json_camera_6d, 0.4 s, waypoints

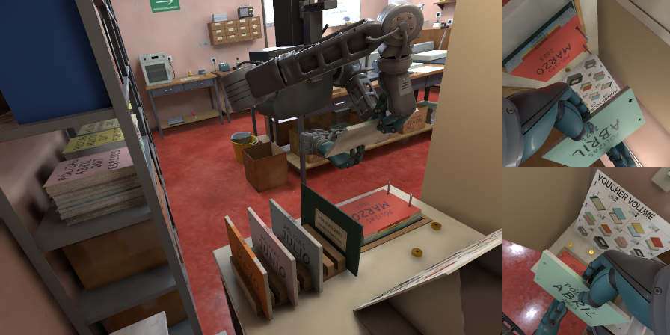R 319 -116 675, -13 41 90, 46 83 -31, 14, tips 15 33 125, 24 63 125, 6 61 125, -10 43 56. L 307 -61 785, 20 -30 -93, -43 -88 20, 4, tips 17 -35 124, 21 -54 125, 9 -53 125, -12 -53 120. Base. Camera 569, -12 -88 -45
{"right": {"position": [0.319, -0.116, 0.675], "rotation": [0.879, -0.371, 0.300, 0.458, 0.833, -0.311], "gripper": 0.014, "thumb": [0.015, 0.033, 0.125], "index": [0.024, 0.063, 0.125], "middle": [0.006, 0.061, 0.125], "ring": [-0.010, 0.043, 0.056]}, "left": {"position": [0.307, -0.061, 0.785], "rotation": [0.882, -0.360, 0.304, -0.428, -0.882, 0.196], "gripper": 0.004, "thumb": [0.017, -0.035, 0.124], "index": [0.021, -0.054, 0.125], "middle": [0.009, -0.053, 0.125], "ring": [-0.012, -0.053, 0.120]}, "base": [0.000, 0.000, 0.000]}

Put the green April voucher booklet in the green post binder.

{"right": {"position": [0.315, -0.121, 0.654], "rotation": [0.875, -0.372, 0.309, 0.463, 0.829, -0.315], "gripper": 0.013, "thumb": [0.015, 0.034, 0.124], "index": [0.025, 0.061, 0.125], "middle": [0.005, 0.060, 0.125], "ring": [-0.010, 0.043, 0.056]}, "left": {"position": [0.307, -0.058, 0.791], "rotation": [0.882, -0.360, 0.303, -0.428, -0.882, 0.196], "gripper": 0.000, "thumb": [0.020, -0.069, 0.106], "index": [0.020, -0.033, 0.114], "middle": [0.005, -0.039, 0.118], "ring": [-0.012, -0.051, 0.119]}, "base": [0.000, 0.000, 0.001]}
